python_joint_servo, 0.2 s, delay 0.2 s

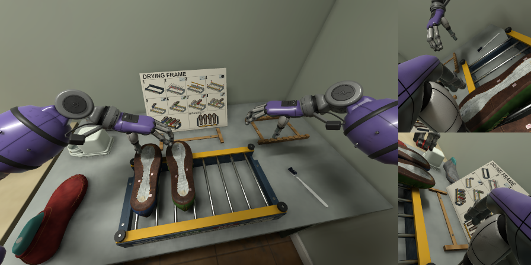R joints 74 51 -48 86 106 -63 -52, 544 -180 193, 9 25 -97, 33 91 26, 93, tips 15 -7 125, 21 101 125, 4 101 125, -13 101 121. L joints 50 61 -28 112 102 -65 -46, 428 181 190, 6 -22 -97, -26 94 -23, 93, tips 15 9 124, 21 -98 127, 4 -102 125, -12 -102 122. Torso joints 468. Base. Head 6 46. Camera 149 8 557, 69 7 -72, 10 -100 0
right.servo_j([1.293, 0.888, -0.833, 1.494, 1.844, -1.104, -0.915])
right.gripper.move(0.093)
right.move_thumb(0.015, -0.007, 0.125)
right.move_index(0.021, 0.101, 0.125)
right.move_middle(0.004, 0.101, 0.125)
right.move_ring(-0.013, 0.101, 0.121)
left.servo_j([0.869, 1.068, -0.485, 1.956, 1.777, -1.128, -0.796])
left.gripper.move(0.093)
left.move_thumb(0.015, 0.009, 0.124)
left.move_index(0.021, -0.098, 0.127)
left.move_middle(0.004, -0.102, 0.125)
left.move_ring(-0.012, -0.102, 0.122)
torso.move(0.468)
base.move(0.000, 0.000, 0.000)
head.move(0.100, 0.801)

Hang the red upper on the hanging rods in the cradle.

right.move_thumb(0.016, -0.007, 0.124)
right.move_ring(-0.013, 0.102, 0.121)
left.servo_j([0.443, 1.287, -0.193, 1.850, 2.093, -0.998, -1.254])
left.gripper.move(0.094)
left.move_index(0.021, -0.102, 0.125)
head.move(0.099, 0.801)
